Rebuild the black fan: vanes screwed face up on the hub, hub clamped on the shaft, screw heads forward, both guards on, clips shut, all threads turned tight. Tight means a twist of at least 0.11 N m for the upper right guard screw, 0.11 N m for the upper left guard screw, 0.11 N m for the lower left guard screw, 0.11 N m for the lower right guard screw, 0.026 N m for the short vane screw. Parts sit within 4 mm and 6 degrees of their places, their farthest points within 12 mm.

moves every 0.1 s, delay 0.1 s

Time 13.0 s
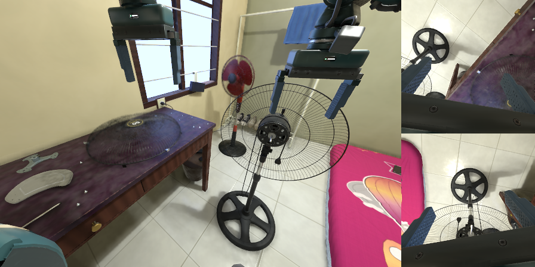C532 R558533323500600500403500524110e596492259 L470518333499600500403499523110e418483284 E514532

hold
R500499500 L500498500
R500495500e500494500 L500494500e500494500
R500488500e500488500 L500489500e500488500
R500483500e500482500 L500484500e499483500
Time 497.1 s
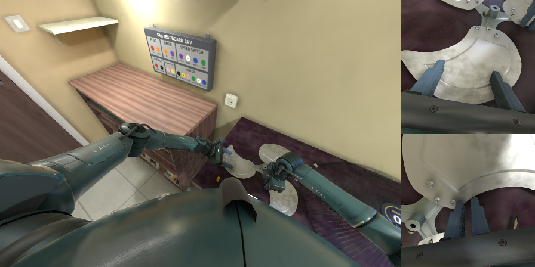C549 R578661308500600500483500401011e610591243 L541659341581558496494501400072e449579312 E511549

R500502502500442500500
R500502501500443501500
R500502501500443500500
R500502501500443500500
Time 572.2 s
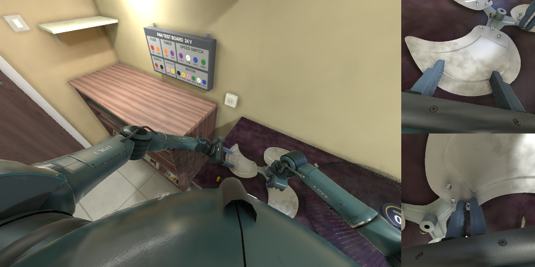C549 R580660309500600500454500411010e608594241 L542658342583556495494499400072e450581311 E511549

R501503500500478500500
R501502501500453501500
R500502502500441501500
R500502502501439501500
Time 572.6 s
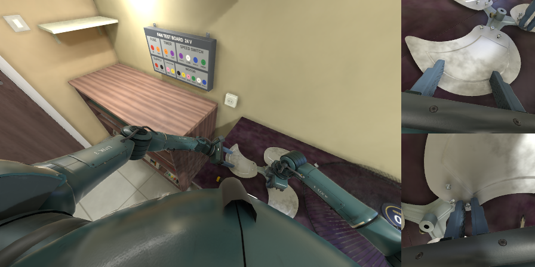C549 R580660309500600499474499403011e609592242 L542658342583556495494499400072e450581311 E511549

R500502501501439501500
R500502501501439500500
R500502502501439500500
R500502502500439501500
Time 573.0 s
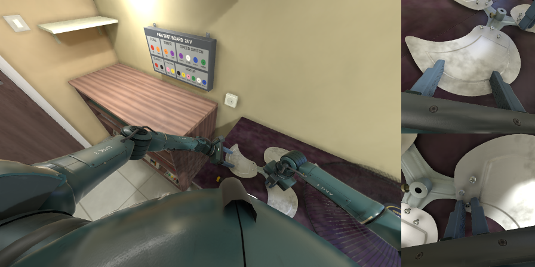C549 R580660309500600500558500419011e613587245 L542658342583556495494499400072e450581311 E511549

R501502502500439501500
R501502502501440501500
R500502503501439501500
R500502502501440501500
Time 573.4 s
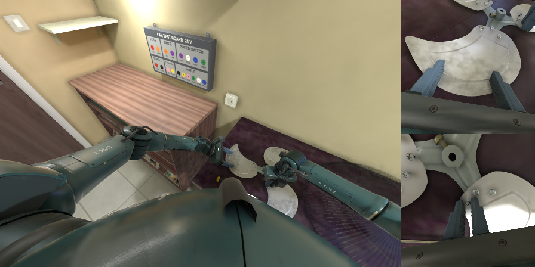C549 R581659309500600499598500483011e616582248 L542658342583556495494499400072e450581311 E511549

R500502502501439501500
R500502501500439501500
R500502502501439501500
R500502502501440501500
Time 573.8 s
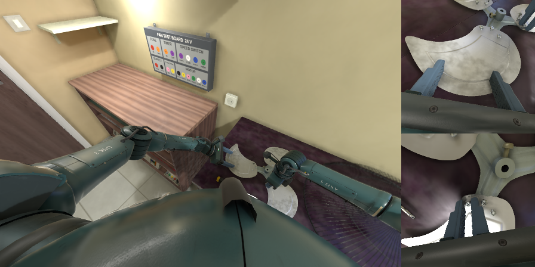C549 R580659309500600499569501573011e617579250 L542658342583556495494499400072e450581311 E511549

R500502502501440501500
R500502502500439500500
R500502501500439500500
R500502501500440501500
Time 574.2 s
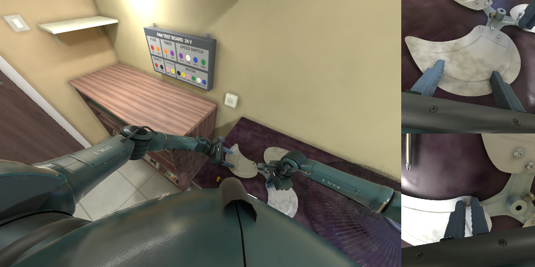C549 R581660309500600500488500599011e619575253 L542658342583556495494499400072e450581311 E511549

R500501501500439501500
R500502501500439501500
R500502501500439501500
R500502502501439501500
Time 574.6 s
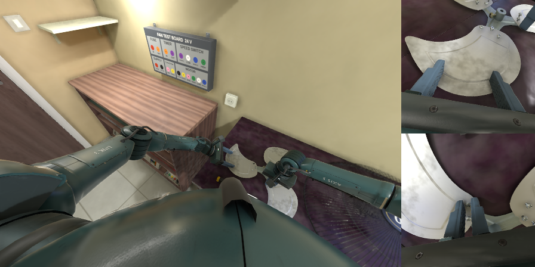C549 R580659309500600500422500563011e619572255 L542658342583556495494499400072e450581311 E511549

R501502502501440501500
R501502502501443500500
R500502502500464500500
R500501502500486500500
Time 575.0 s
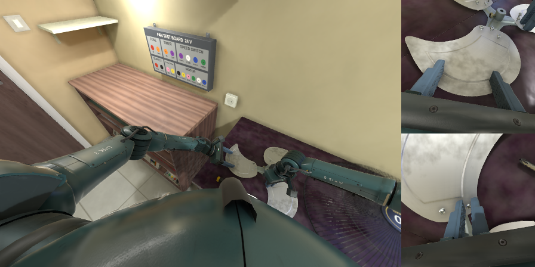C549 R581659309500600499404500471011e620569257 L542658342583556495494499400072e450581311 E511549

R500502502
hold
hold
R500502502
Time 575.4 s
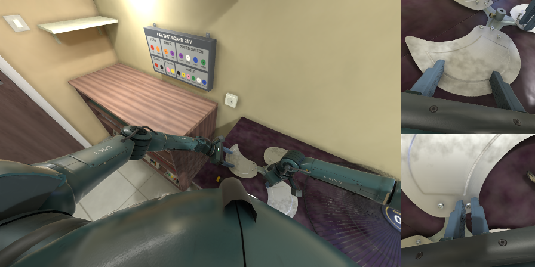C549 R580659309500600500409500460011e620569257 L542658342583556495494499400072e450581311 E511549

R500503503
hold
R500503503500504501496
R500503503500524501500
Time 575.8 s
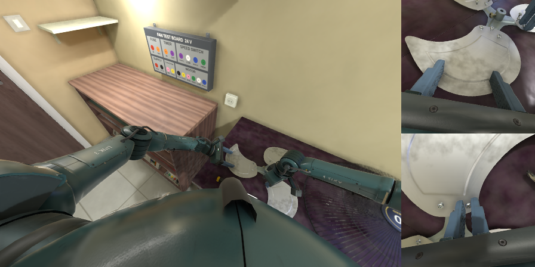C549 R580660309500600499408500460011e619569258 L542658342583556495494499400072e450581311 E511549

R499503502499546500497
R500503502499558500500
R500503502499562500497e499506497
R500503502499562500500
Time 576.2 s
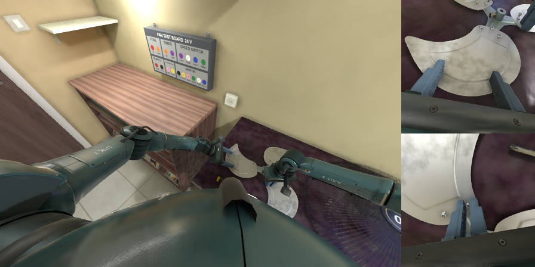C549 R580659309500600499401500513008e619571256 L542658342583556495494499400072e450581311 E511549

R500503502499562500500
R500503502500561500500
R501503502500561500500
R501503502499562500500
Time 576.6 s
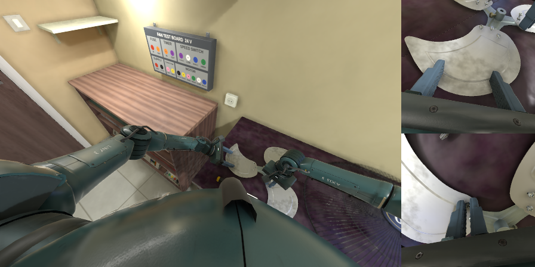C549 R580659310500600499447501585008e619573254 L542658342583556495494499400072e450580311 E511549

R501503502499562500500
R500503501499561500500
R500503501499561500500
R500503501499561500500
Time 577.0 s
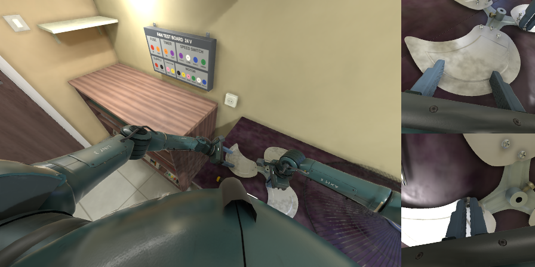C549 R580659310500600499532501595008e618577252 L542658342583556495494499400072e450580311 E511549

R501503501499561500500
R501503501499562500500
R501503501499561500500
R501503501499561500500
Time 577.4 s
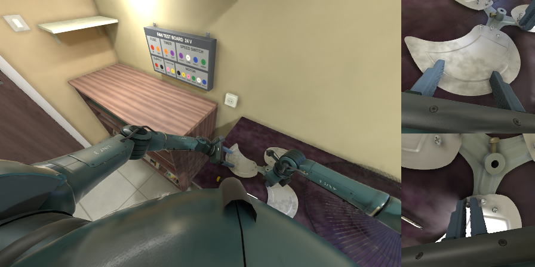C549 R580659310500600499593500536008e616581249 L542658342583556495494499400072e450580311 E511549

R501503501499561500500
R501503501499562500500
R501503501499562500500
R501503501499561500500
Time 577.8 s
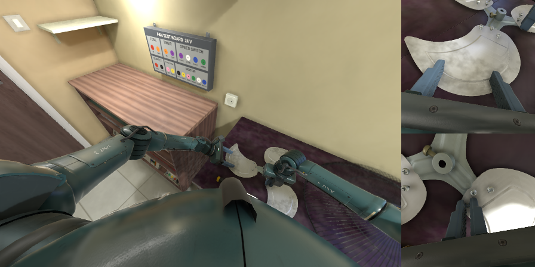C549 R580659310500600500592500461008e614585246 L542658342583556495494499400072e450580311 E511549

R500503501499561500500
R500503502499561500500
R500503502499561501500
R500503502499561501500
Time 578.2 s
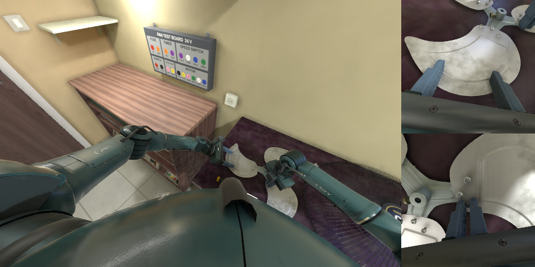C549 R580659309501600499517499401008e611590244 L542658342583556495494499400072e450580311 E511549

R500503502499557500503
R500503502500536500500
R500503502500510501500
R501503501500478501500
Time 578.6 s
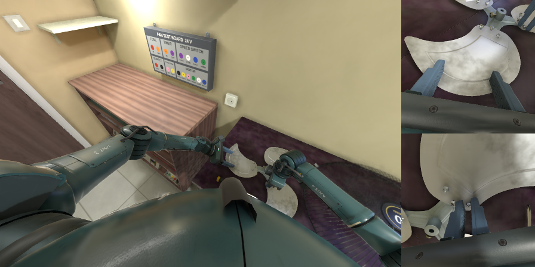C549 R580659310500600499448499414011e607595241 L542658342583556495494499400072e450580311 E511549

R501503501500453500500
R501503501501441500500
R500503502501438501500
R501503501500438501500
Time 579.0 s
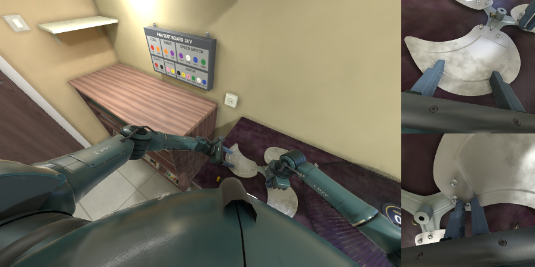C549 R580659310500600500495500400011e610591243 L542658342583556495494499400072e450580311 E511549

R501503502500439500500
R502503502501438500500
R501503502501438501500 L496519497
R501503502501439501500
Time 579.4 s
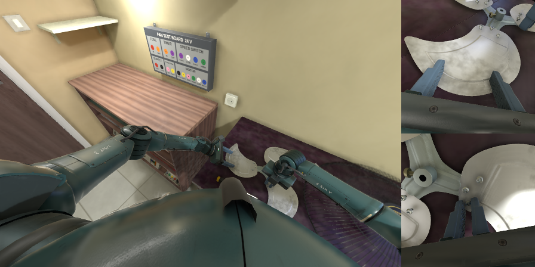C549 R580659309500600499575499434011e614586246 L542658342583556495494499400072e450580311 E511549

R501503502501439501500
R501503503501440501500
R500503504501439501500
R499503503501438501500
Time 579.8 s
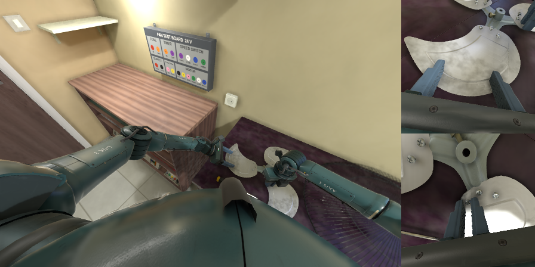C549 R581659309500600499600500504011e616582248 L542658342583555495494499400072e450581311 E511549

R498503503500439501500
R498503503500439502500
R497503502501439502500
R498503501501439502500 L496519497
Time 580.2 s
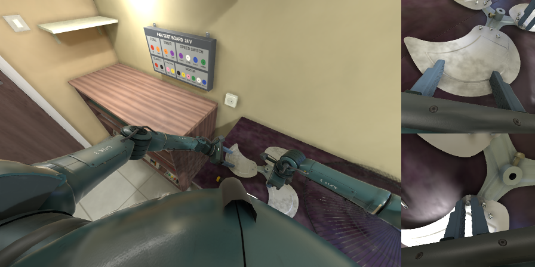C549 R581659310501600499552500586011e617578251 L542658342583555495494499400072e450581311 E511549

R498503501500438501500
R499503501500439501500
R499503501500439501500
R501503502500439501500
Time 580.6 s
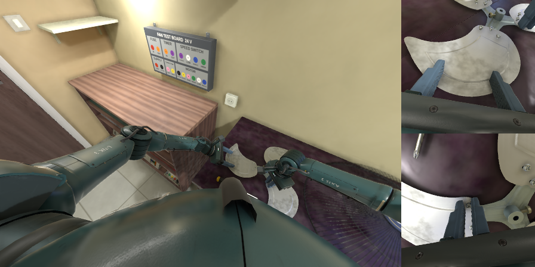C549 R580659310500600500466500594011e619574253 L542658342583555495494499400072e450581311 E511549

R501503502500439501500
R501503503501440501500e501490507
R501503503501440501500
R501503503501439501500
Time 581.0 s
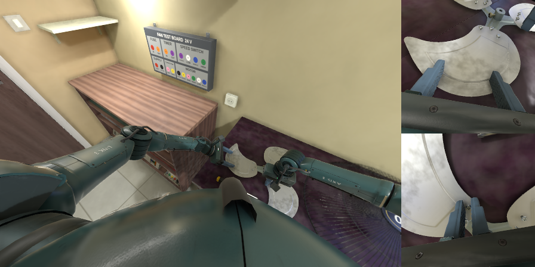C549 R580659309500600499406500534011e619571256 L542658342583555495494499400072e450581311 E511549

R500502503501442501500
R499502503501463501500
hold
hold
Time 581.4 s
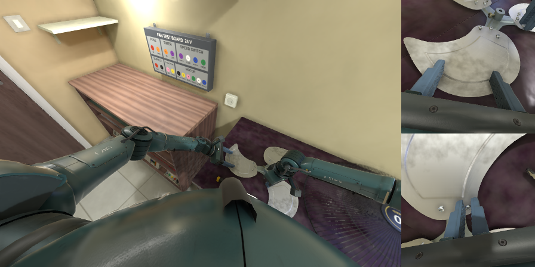C549 R581660309500600499408500461011e620568258 L542659342583555495494499400072e450581311 E511549

hold
R498504505500500501500
R497505507
hold
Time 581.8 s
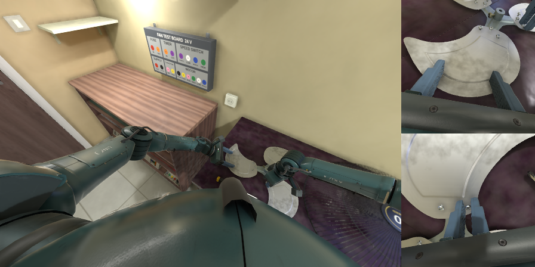C549 R581660309500600499409500459011e620568258 L542659342583555495494499400072e450581311 E511549

R497505506501503501496
R497505506501522501500
R496505505500544501500
R497505505500556501497
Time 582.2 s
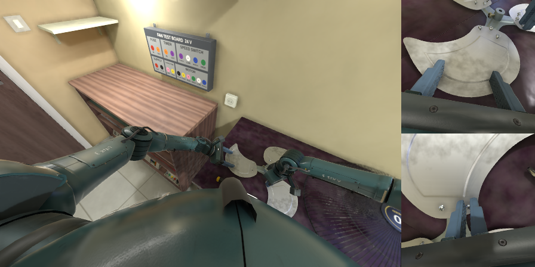C549 R581660310501600499407501464008e619569259 L542659342583555495494499400072e451581311 E511549

R498505504501558501497
R499505503501558501497
R499505503500558501497
R499505502499558501500
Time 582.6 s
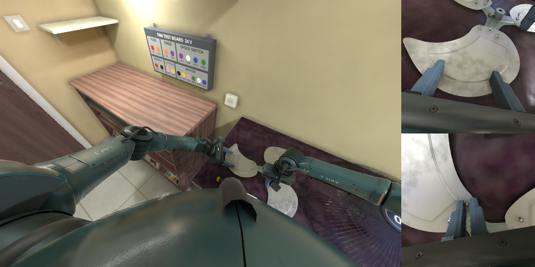C549 R580660311501600500412501548008e619572256 L542659342583555495494499400072e451581311 E511549

R498505501499559501500
R498505501500559501500
R497505500500559501500
R497505501500559502500
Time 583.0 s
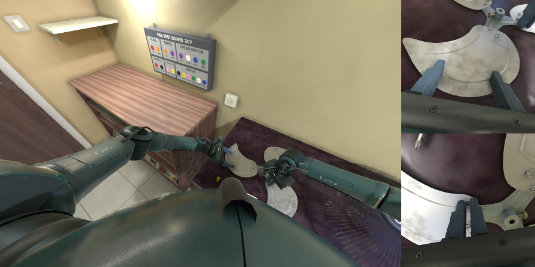C549 R581660311501600499465501594008e618575254 L542659342583555495494499400072e450581311 E511549

R496505501500559502500
R497505502500559501500
R498505502499559501500
R498505502499559501500e497508496
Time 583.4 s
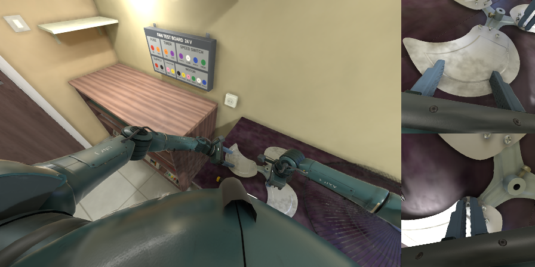C549 R581660311501600500554500584008e617579252 L542659342583555495494499400072e450581311 E511549

R499505501499559501500
R499505501499559501500
R500505500499559501500
R499505499499559501500
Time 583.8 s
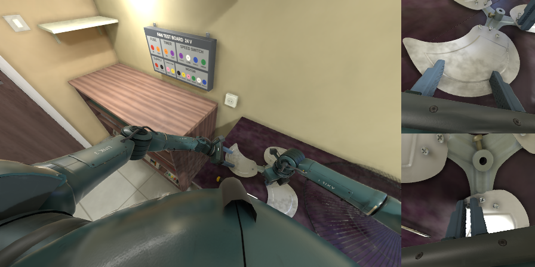C549 R580659311500600500599500517008e616581250 L542658342583555495494499400072e450581311 E511549

R499505498498559501500
R498505498498559501500
R498505499498556501503
R498505500499536501500
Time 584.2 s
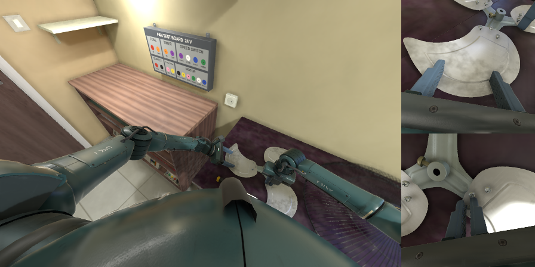C549 R581659311500600500586500448008e614585247 L542658342583555495494499400072e450581311 E511549

R498505500499515501500
hold
hold
hold
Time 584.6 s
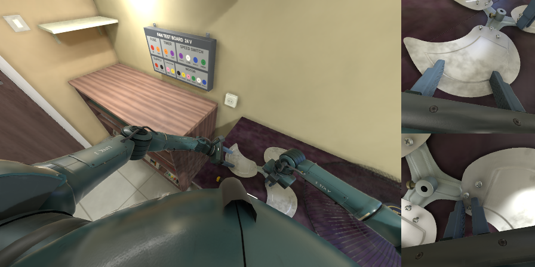C549 R581659311501600500557499418012e612587246 L542658342583555495494499400072e450581311 E511549

hold
R497505500500501501495
hold
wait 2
R496505501499512502497
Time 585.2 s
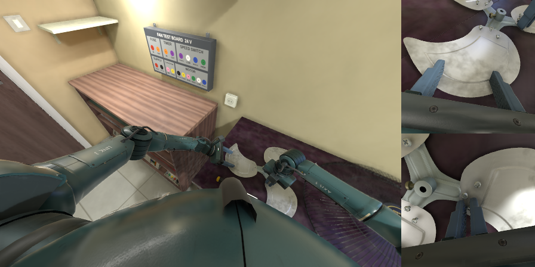C549 R581659311501600500557499418008e613587246 L542658342583555495494499400072e450581311 E511549

R496505501499532502500
R496505501500548502500
R496505502500554502500
R495505503500555502500
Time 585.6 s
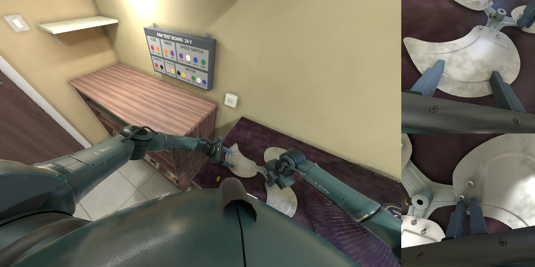C549 R581659310502600499523499403008e611589245 L542658342583555495494499400072e450581311 E511549

R495505504500556501500
R497505505501544502500
R498505505501523502500
hold
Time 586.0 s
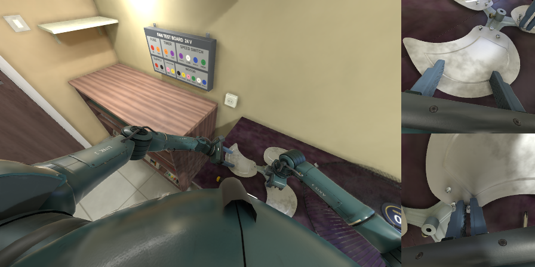C549 R581659310501600499454499411008e608594242 L542658342583555495494499400072e450581311 E511549

hold
R501502502500500500500
hold
hold
